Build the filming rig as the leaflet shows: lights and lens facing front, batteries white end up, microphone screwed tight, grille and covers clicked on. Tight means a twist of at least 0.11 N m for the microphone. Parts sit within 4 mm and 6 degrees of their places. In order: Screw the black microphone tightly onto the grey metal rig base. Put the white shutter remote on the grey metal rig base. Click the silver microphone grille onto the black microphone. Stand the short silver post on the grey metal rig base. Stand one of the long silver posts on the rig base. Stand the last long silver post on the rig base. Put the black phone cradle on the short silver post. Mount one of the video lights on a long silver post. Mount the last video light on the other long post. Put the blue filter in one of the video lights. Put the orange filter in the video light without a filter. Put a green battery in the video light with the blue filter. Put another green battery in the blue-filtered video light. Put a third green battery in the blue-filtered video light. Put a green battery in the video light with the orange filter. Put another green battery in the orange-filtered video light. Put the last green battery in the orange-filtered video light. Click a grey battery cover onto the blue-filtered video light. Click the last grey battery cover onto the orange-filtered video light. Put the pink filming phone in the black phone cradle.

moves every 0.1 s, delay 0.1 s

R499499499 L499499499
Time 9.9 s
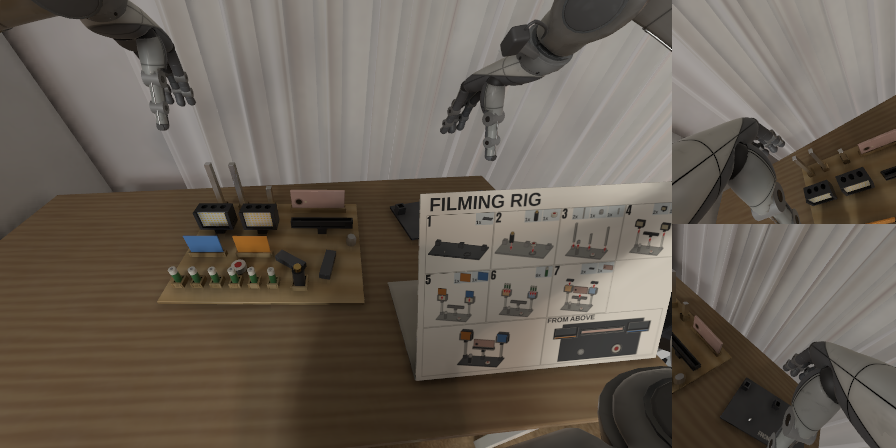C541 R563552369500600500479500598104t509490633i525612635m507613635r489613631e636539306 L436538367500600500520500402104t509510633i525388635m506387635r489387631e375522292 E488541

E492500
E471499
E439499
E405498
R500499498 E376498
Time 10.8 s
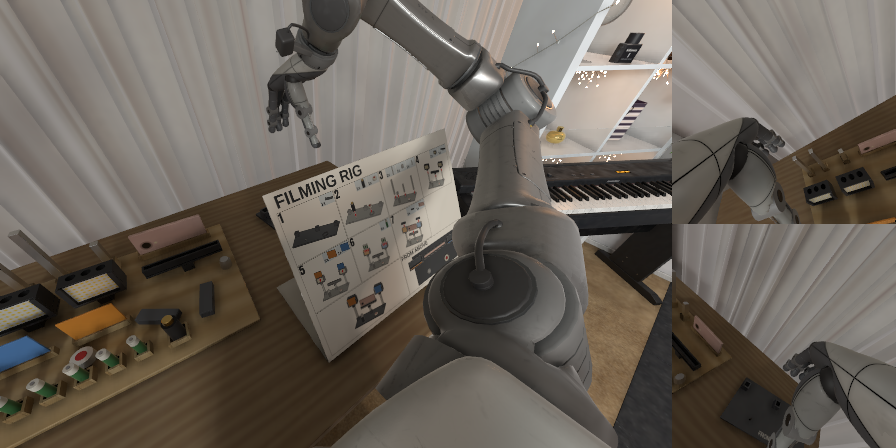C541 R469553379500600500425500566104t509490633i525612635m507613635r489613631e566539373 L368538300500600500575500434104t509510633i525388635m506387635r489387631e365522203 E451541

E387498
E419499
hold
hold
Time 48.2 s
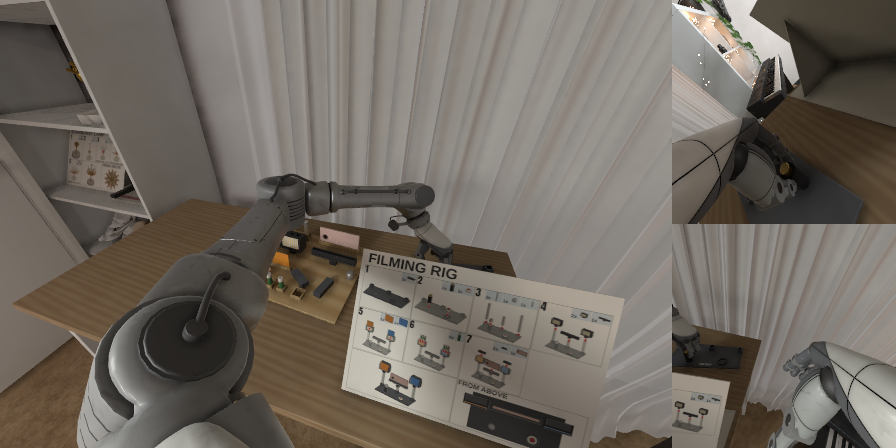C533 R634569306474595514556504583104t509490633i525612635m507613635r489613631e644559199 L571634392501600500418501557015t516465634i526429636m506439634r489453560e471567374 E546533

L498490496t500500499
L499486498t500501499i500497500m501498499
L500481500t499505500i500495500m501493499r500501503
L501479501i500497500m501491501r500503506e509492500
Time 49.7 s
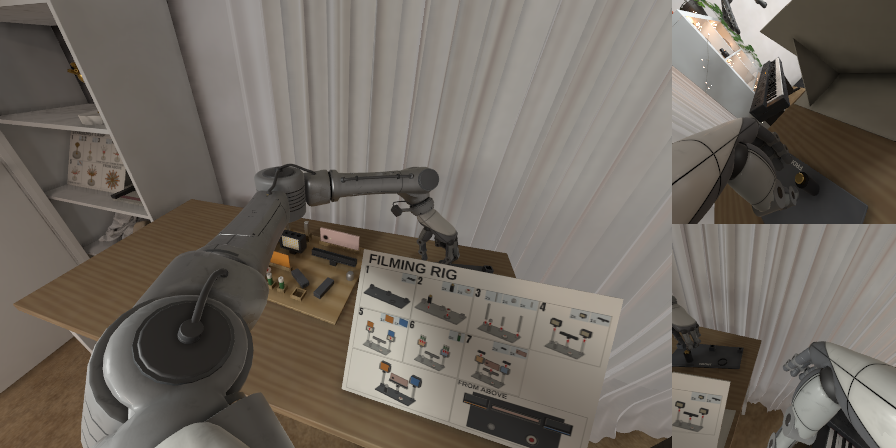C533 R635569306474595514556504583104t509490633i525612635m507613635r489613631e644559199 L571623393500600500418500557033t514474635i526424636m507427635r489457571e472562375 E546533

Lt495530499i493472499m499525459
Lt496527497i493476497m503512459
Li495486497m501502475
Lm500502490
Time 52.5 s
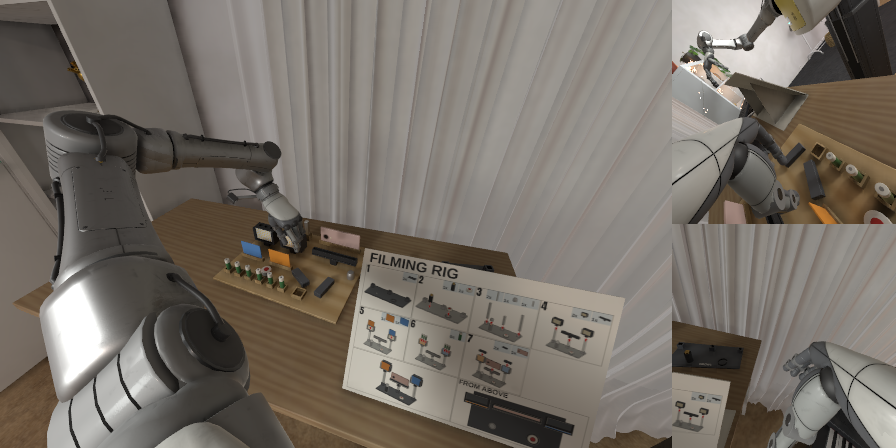C533 R635569306474595514556504583104t509490633i525612635m507613635r489613631e645559199 L463617404512599504427507568024t514478635i516421636m507453580r489457571e407531349 E546533

L457529502
L473539501500501500500
L487538499
L496530499
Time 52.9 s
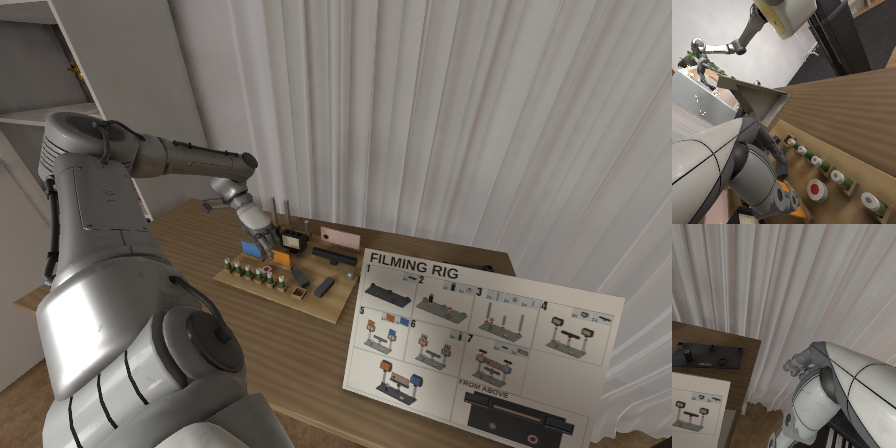C533 R635568306474595514556504583104t509490633i525612635m507613635r489613631e645559199 L448630405514599504428508569025t514479634i516421636m507453580r489457571e408537352 E546533

L499517498
hold
hold
hold
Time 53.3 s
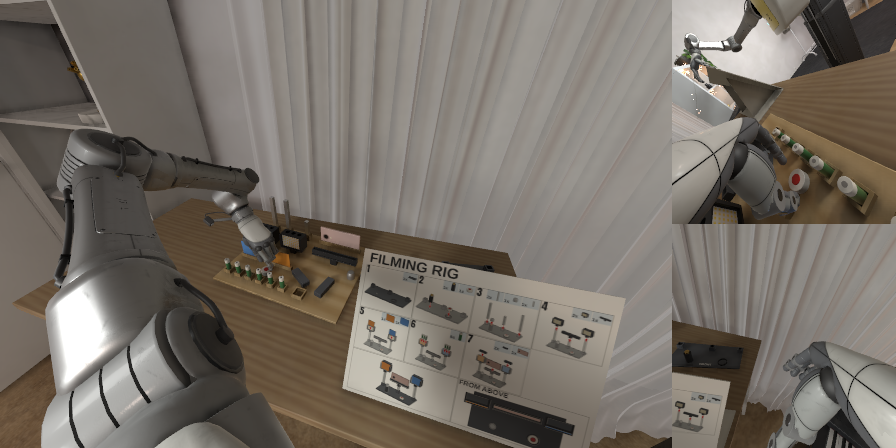C533 R635569306474595514556504583104t509490633i525612635m507613635r489613631e645559199 L447636405514599504428507569025t514479634i516421636m507453580r489457571e408540353 E546533

hold
L500506498
L500512498500499500500
L500514498e507514509
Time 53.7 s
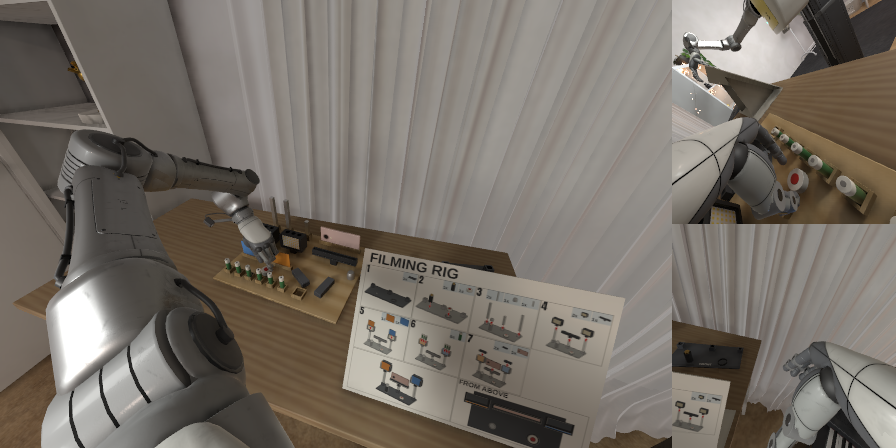C533 R635569306474595514556504583104t509490633i525612635m507613635r489613631e645559199 L447639405513599504428507569025t514479634i516421636m507453580r489457571e408541353 E546533

L500511498
L501505498
L500502498
hold
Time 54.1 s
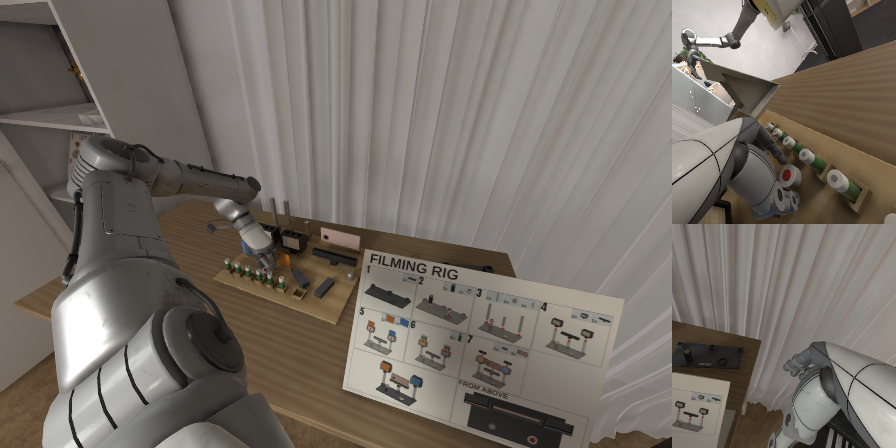C533 R635569306474595514556504583104t509490633i525612635m507613635r489613631e645559199 L447643405513599504428507569025t514478634i516421636m507453580r489457571e409543354 E546533

hold
Lt501495500i500505500
Lt501494500i500507500
Lt501494500i500507500
Lt501495500i500507500
Lt501495500i501507500
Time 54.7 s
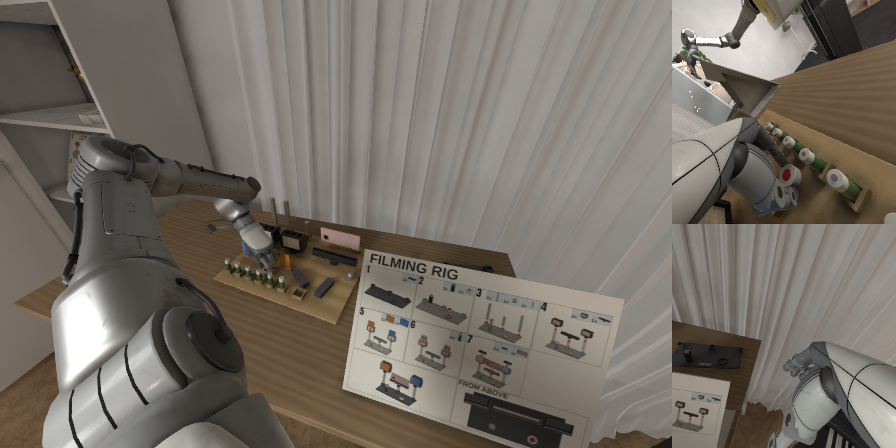C533 R635569306474595514556504583104t509490633i525612635m507613635r489613631e645559199 L447643405513599504428507569016t515473634i516427636m507453580r489457571e409543354 E546533

Lt500496499i500506498
Lt501490497i502511496m500500497r500500497
Lt501484495i502516494
Lt501483495m500500496r500500497
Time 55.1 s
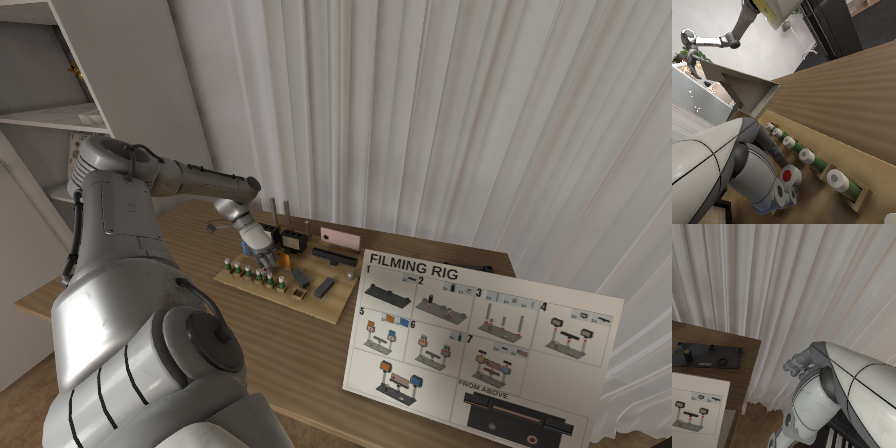C533 R635569306474595514556504583104t509490633i525612635m507613635r489613631e645559199 L447643405513599504428507569015t515472634i517430635m507453578r489457569e409543354 E546533

Lt501483496i502515496m500500497r500500497
Lt501483496m500500497r500500497
Lt501483496m500500497r500500497
Lt501484496m500500497r500499497
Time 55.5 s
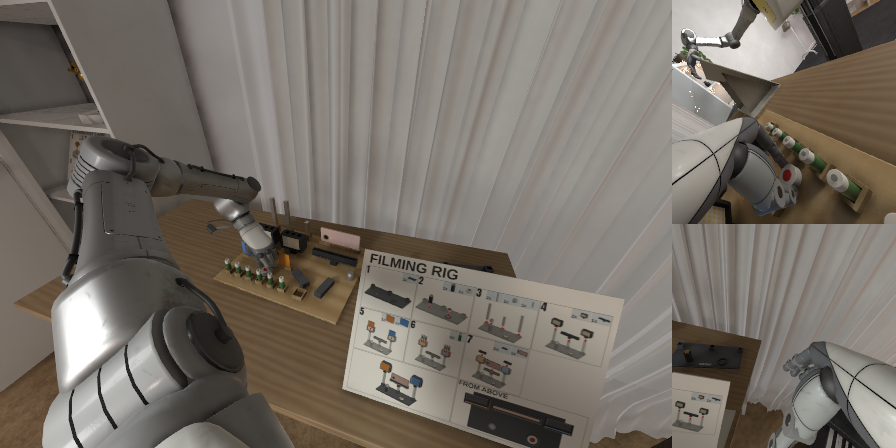C533 R635569306474595514556504583104t509490633i525612635m507613635r489613631e645559199 L447643405513599504428507569014t515471634i516430635m507453575r489457566e409543354 E546533

Lt501484496m500500497r500499497
Lt501484496m500500497r500499497
Lt501484496m500500497r500499498
L500495498t501484496m500499497
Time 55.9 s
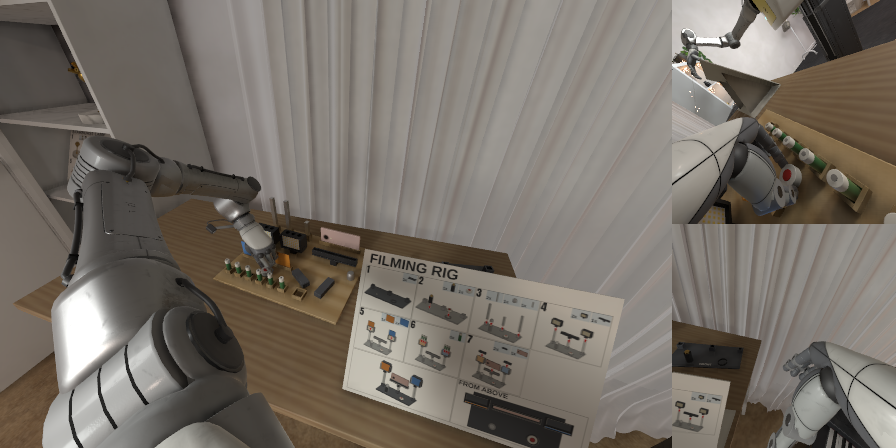C533 R635569306474595514556504583104t509490633i525612635m507613635r489613631e645559199 L447643405513599504428507569014t515471634i516430635m507452570r489455562e409543354 E546533

L500488498t501484496r500498499
L500482499t501484496
L500481499t501484496
L500485498t501484496
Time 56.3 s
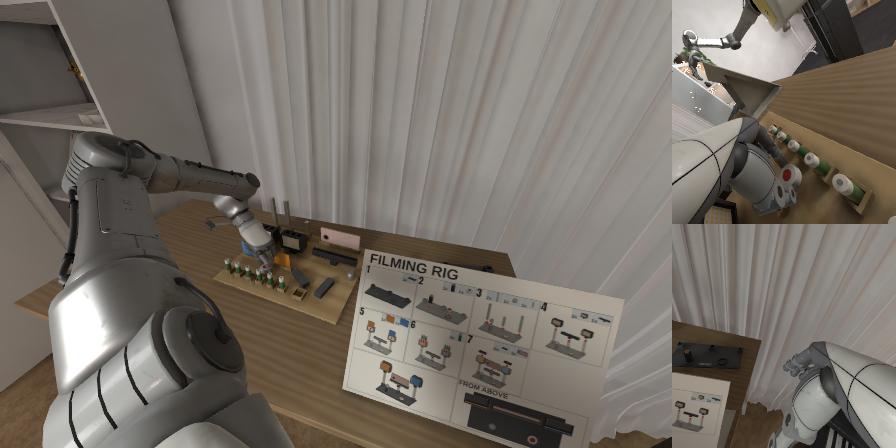C533 R635569306474595514556504583104t509490633i525612635m507613635r489613631e645559199 L447638405513599504428507569014t515471634i516430635m507452568r489453560e408540353 E546533

L500492498t501484496
Lt501484496
Lt501484496
Lt501484496
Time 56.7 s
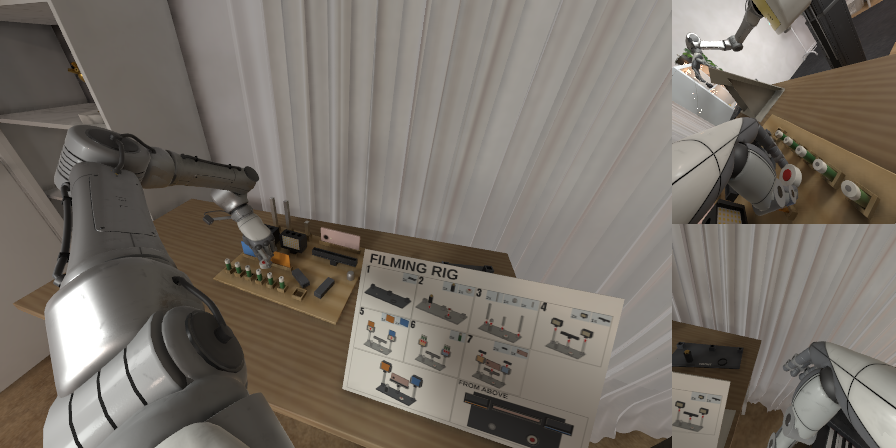C533 R635569306474595514556504583104t509490633i525612635m507613635r489613631e645559199 L447635405513599504428507569014t515471634i516430635m507452568r489453560e408539352 E546533

L500494498t501484496
L500486498t501484496
L507477497t501484496
L519470496500499500500t501484496
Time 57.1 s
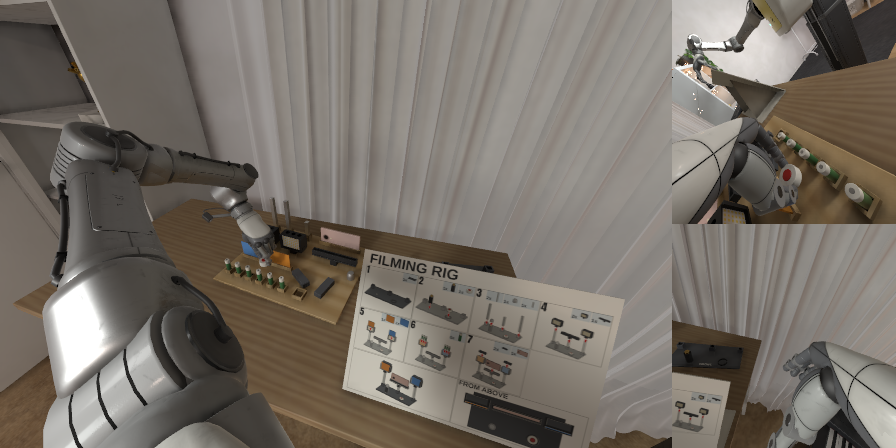C533 R635569306474596514556504583104t509490633i525612635m507613635r489613631e645559199 L448630405513599504428507569014t515471634i516430635m507452568r489453560e407536351 E546533

L534471495500497500500t501484496
L547480493500496500500t501484496
L556490492500495500500t501484496
L558496492500494500500t501484496
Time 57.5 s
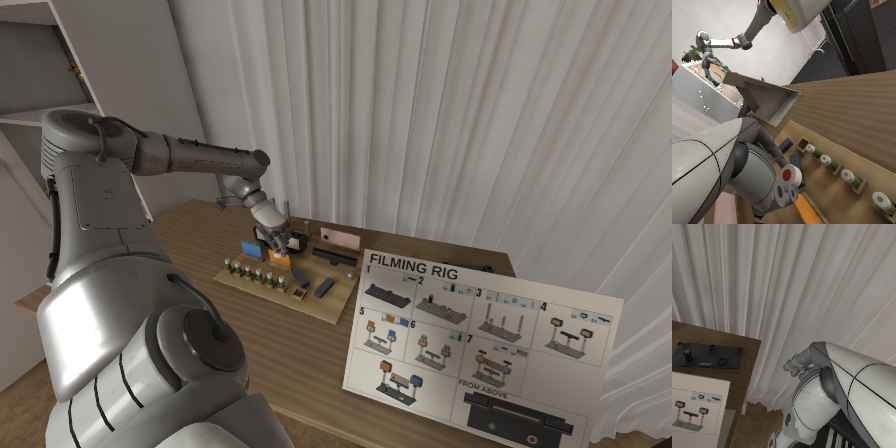C533 R635569306474595514556504583104t509490633i525612635m507613635r489613631e645559199 L463622403512599504425507566014t515471634i516430635m507452568r489453560e407533350 E546533

L558497492501494499500t501484496
L558497491501494499500t501484496
L558497491500493499500t501484496
L559497491500493499500t501484496
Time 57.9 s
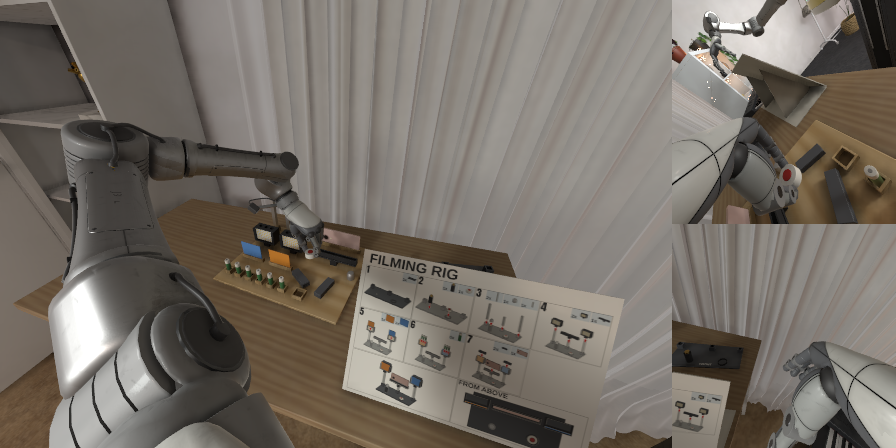C533 R635569306474596514556504583104t509490633i525612635m507613635r489613631e644559199 L490621400511599505419506558014t515471634i516430635m507452568r489453560e411538355 E546533

L559497492501493499500t501484496
L558497492501492499500t501484496e523520519
L558497491501492499500t501484496e527519520
L559497491501492499500t501484496e530519520
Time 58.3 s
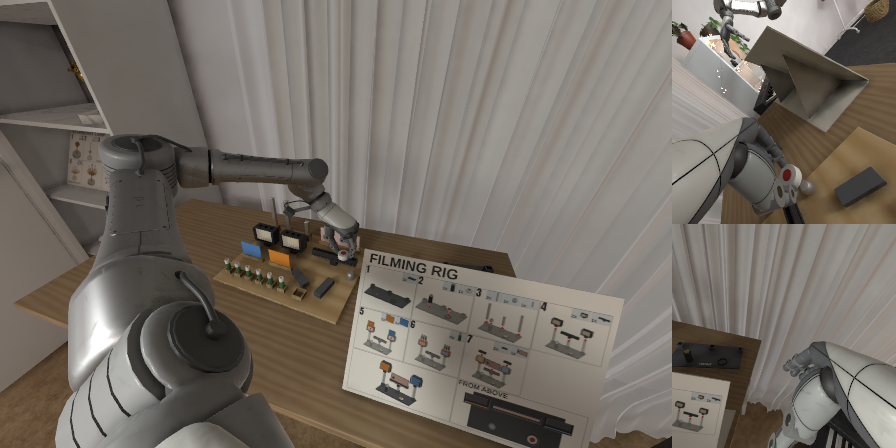C533 R635569306474596514556504583104t509490633i525612635m507613635r489613631e644559199 L514620397511599506413506549014t515471634i516430635m507452568r489453560e419544361 E546533

L559498491501492499500t501484496
L559498491501492499500t500484496
L558498491501492499500t500484496
L558497491501492499500t500484496
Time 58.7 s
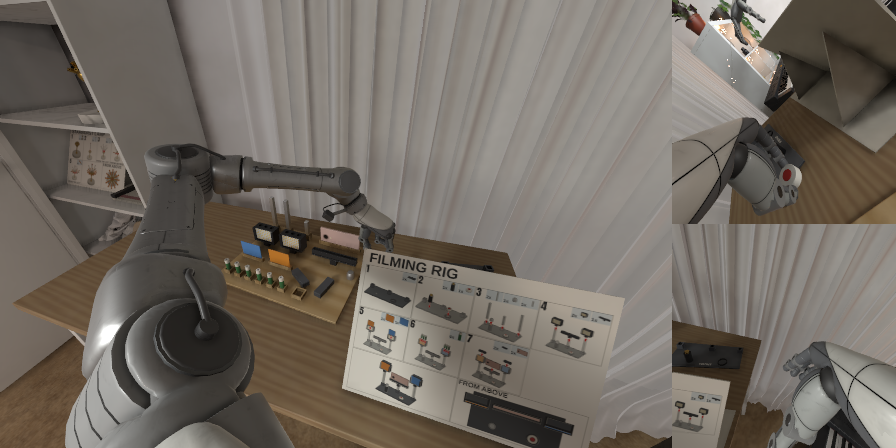C533 R635569306474596514556504583104t509490633i525612635m507613635r489613631e644559199 L538619394510599508408506539014t515471634i516430635m507452568r489453560e432550368 E546533

L559498492501492500500t500484496
L559498492501492500500t500484496e550515515
L559498491501493499500t500484496e551513512
L558498491501493499500t500484496e553512509
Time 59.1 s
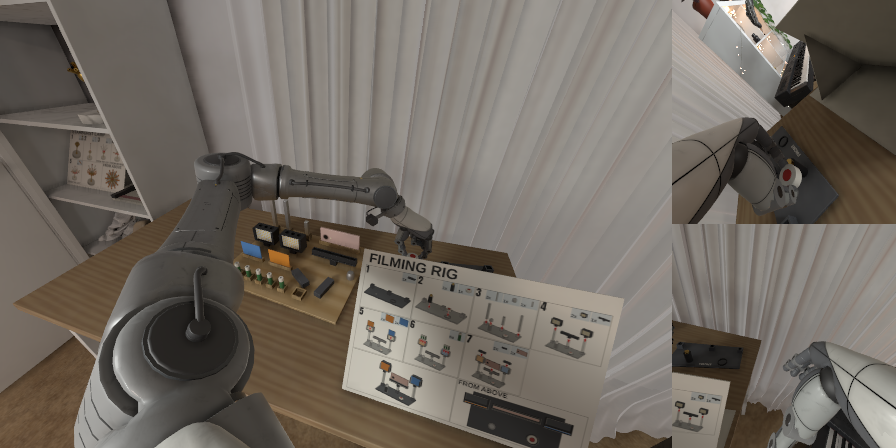C533 R635569306474596514556504583104t509490633i525612635m507613635r489613631e644559199 L562618391509599509404506529014t515471634i516430635m507452568r489453560e450555374 E546533

L558499491501493499500t500484496
L558498492501494499500t500484496
L557503492501494500500t500484496
L556511492502494500500t500484496
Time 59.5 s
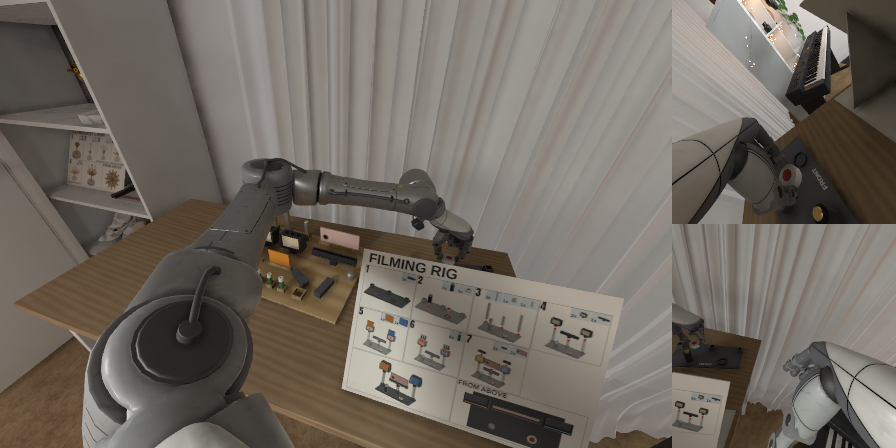C533 R635569306474596514556504583104t509490633i525612635m507613635r489613631e644559199 L586618389508599509402506520014t515471634i516430635m507452568r489453560e471559375 E546533

L548523492502495500500t500484496
L536536494501497499500t500484496
L522542496t500484496
L509538498t500484496
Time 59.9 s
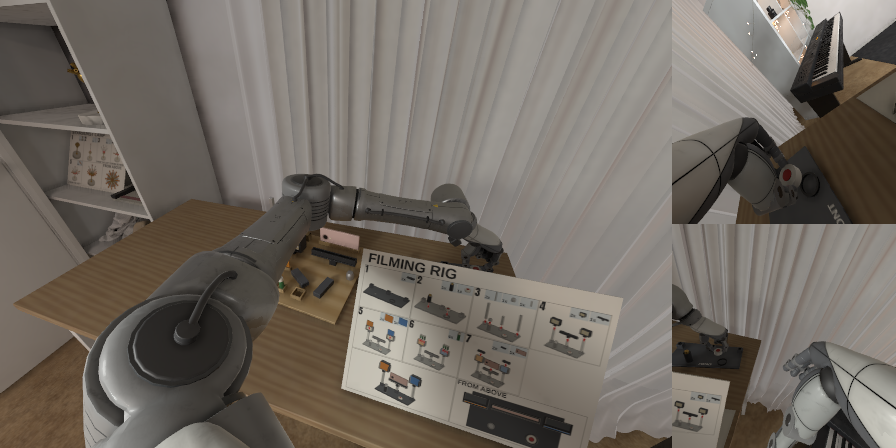C533 R634569306474596514556504583104t509490633i525612635m507613635r489613631e644559199 L602630387508599509401506516014t515471634i516430635m507452568r489453560e487569373 E546533

L502528498t500484496e510516495
L499518498t500484496
L499509498t500484496
L499504499t500484496
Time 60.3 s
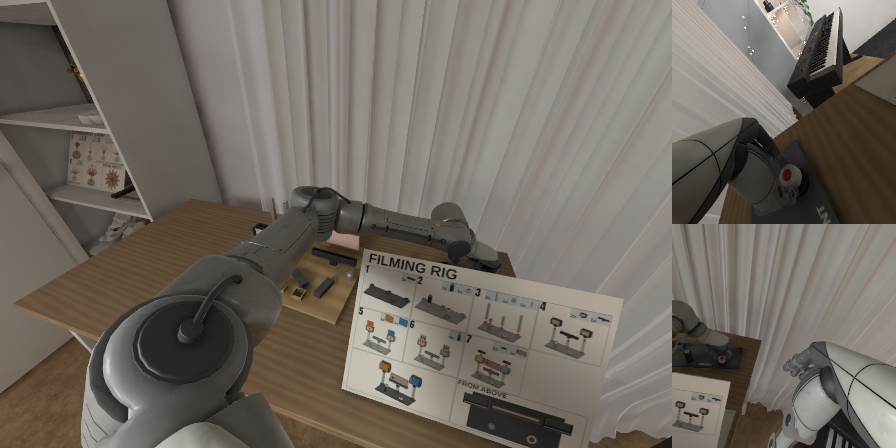C533 R634569306474596514556504583104t509490633i525612635m507613635r489613631e644559199 L603639386508599510401506516014t515471634i516430635m507452568r489453560e488573372 E546533

Lt500484496
Lt500484496
Lt500484496
Lt500484496
Lt500484496
L499500497t500484496
Lt500484496
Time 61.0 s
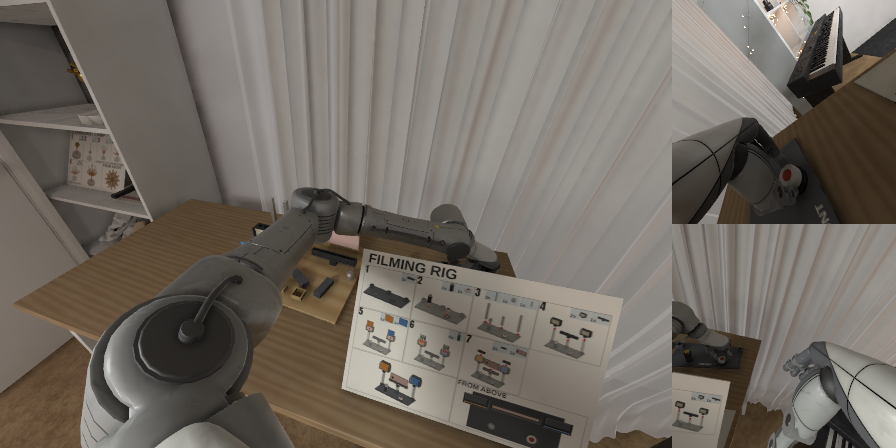C533 R634569306474595514556504583104t509490633i525612635m507613635r489613631e644559199 L603639387508599510401507515014t515471634i516430635m507452568r489453560e488573372 E546533

L499499498t500484496
Lt500484496
L499499498t500484496
Lt500484496
L500500499501500500500t500484496
L501502500t500484496
L501503499t500484496
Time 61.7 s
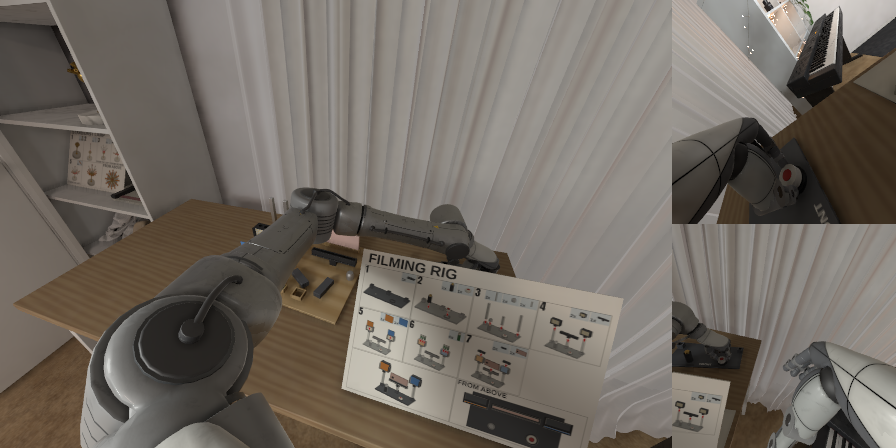C533 R634569306474595514556504583104t509490633i525612635m507613635r489613631e644559199 L603639387508599511401506515014t515471634i516430635m507452568r489453560e488573372 E546533

L500504498t500484496
L499504498t500484496
L499504498t500484496
Lt500484496
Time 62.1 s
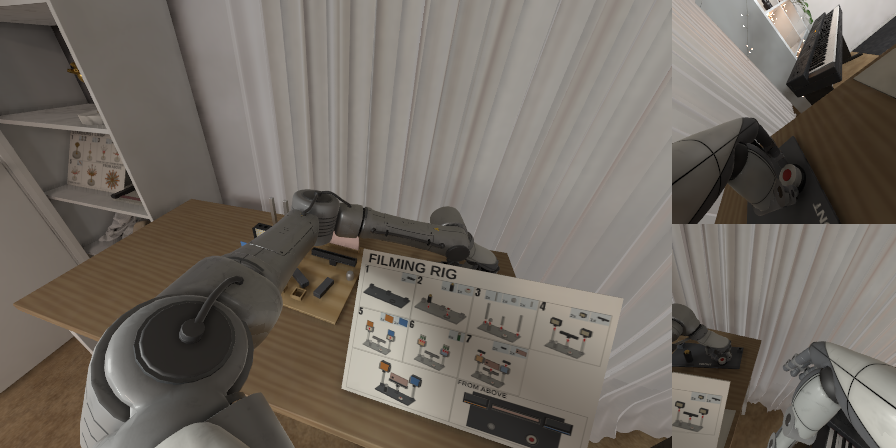C533 R634569306474595514556504583104t509490633i525612635m507613635r489613631e644559199 L603641387508599511401506515014t515471634i516430635m507452568r489453560e489575371 E546533

Lt500484496
Lt500484496
Lt500484496
Lt500488497i502512497
Lt500496499i501504499
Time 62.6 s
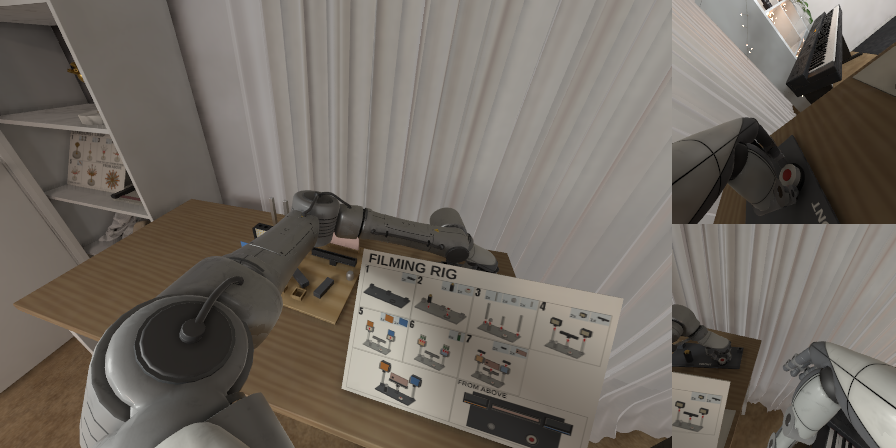C533 R634569306474595514556504583104t509490633i525612635m507613635r489613631e644559199 L603642387508599511401506515014t515471634i516430636m507452568r489453560e489575371 E546533

L499499498t500501500i500499500
L499497498
L500495498t500501500
L500488498t500501500i500499500
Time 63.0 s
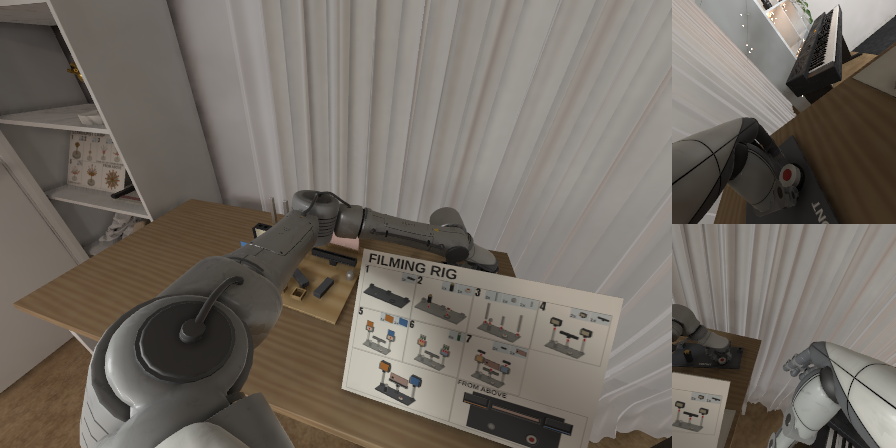C533 R634569306474595514556504583104t509490633i525612635m507613635r489613631e644559199 L603641387508599511401506516017t515473634i516428636m507452568r489453560e489574371 E546533

L499480498t500503500i500497500
L496468499t499504500i500494500m500501504r500501503
L490460499t500503500i500496500m500501506r500501506
L476459501500500501500t500501500m500500506r500501506
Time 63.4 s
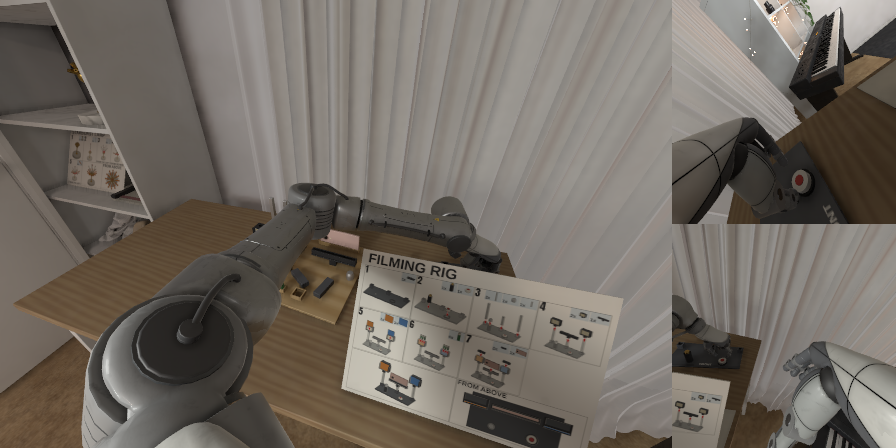C533 R634569306474595514556504583104t509490633i525612635m507613635r489613631e644559199 L602632387508599511401507515022t514476634i516423636m507452570r489454562e487571372 E546533

L462466503499500502500m500500507r500501505
L451480505498501502500m500500506r500502504e461484505
L446493506497502502500m500500502r500502504e459487503
L444502507497502502500m500500502
